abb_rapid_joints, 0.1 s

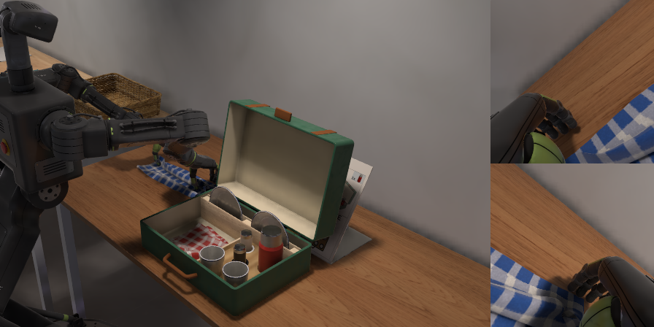R joints 88 23 -124 93 31 -54 106, 564 -93 20, 12 0 -99, 99 -2 12, 55, tips 15 12 124, 21 81 125, 4 82 125, -13 81 122, -27 83 109. L joints 79 35 -111 95 26 -55 92, 568 142 22, 14 1 -99, -99 0 -14, 54, tips 15 -12 124, 21 -81 125, 4 -81 125, -13 -82 121, -28 -84 109. Torso joints 434. Base. Camera -541 -1508 1021, 60 65 -46, 74 -67 1
T_ROB_R: MoveAbsJ [88.0,23.0,-124.3,92.6,30.9,-54.2,106.1], vmax, fine, tool0;
T_ROB_R: g_MoveTo 54.6;
T_ROB_R: Set_thumb [14.9,12.0,124.3];
T_ROB_R: Set_index [20.7,81.3,125.5];
T_ROB_R: Set_middle [4.4,81.8,124.9];
T_ROB_R: Set_ring [-12.7,81.3,121.7];
T_ROB_R: Set_little [-27.3,83.3,109.2];
T_ROB_L: MoveAbsJ [79.0,34.6,-110.7,95.0,25.6,-55.3,92.2], vmax, fine, tool0;
T_ROB_L: g_MoveTo 53.8;
T_ROB_L: Set_thumb [15.4,-12.5,124.5];
T_ROB_L: Set_index [20.7,-81.3,125.5];
T_ROB_L: Set_middle [4.3,-81.3,125.2];
T_ROB_L: Set_ring [-12.7,-81.7,121.3];
T_ROB_L: Set_little [-27.5,-83.7,109.3];
Set_torso [433.8];
Set_base [0.0,0.0,0.0];

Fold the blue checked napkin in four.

T_ROB_R: MoveAbsJ [88.1,22.8,-124.3,92.1,32.5,-53.4,105.2], vmax, fine, tool0;
T_ROB_R: g_MoveTo 47.5;
T_ROB_R: Set_thumb [14.9,17.0,124.3];
T_ROB_R: Set_index [20.7,76.3,125.5];
T_ROB_R: Set_middle [4.4,76.8,124.9];
T_ROB_R: Set_ring [-12.6,76.3,121.7];
T_ROB_R: Set_little [-27.3,78.3,109.2];
T_ROB_L: MoveAbsJ [79.6,34.3,-111.8,94.8,26.6,-54.8,92.4], vmax, fine, tool0;
T_ROB_L: g_MoveTo 46.8;
T_ROB_L: Set_thumb [15.4,-17.5,124.4];
T_ROB_L: Set_index [20.7,-76.3,125.5];
T_ROB_L: Set_middle [4.3,-76.3,125.2];
T_ROB_L: Set_ring [-12.7,-76.7,121.3];
T_ROB_L: Set_little [-27.5,-78.7,109.3];
Set_torso [435.9];
Set_base [0.0,-0.2,0.0];
